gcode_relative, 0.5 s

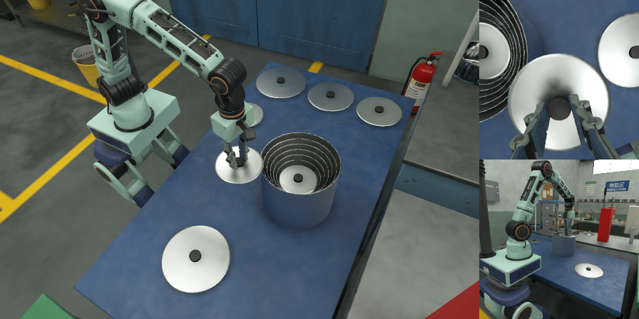R 507 -38 267, 0 -1 -100, -22 -97 1, 30. Base. Camera 866 -506 971, -39 51 -77, 85 51 -9

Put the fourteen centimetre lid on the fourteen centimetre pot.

G91 G1 X94.3 Y75.3 Z8.2 A-0.3 B-0.1 C13.2 S20.9
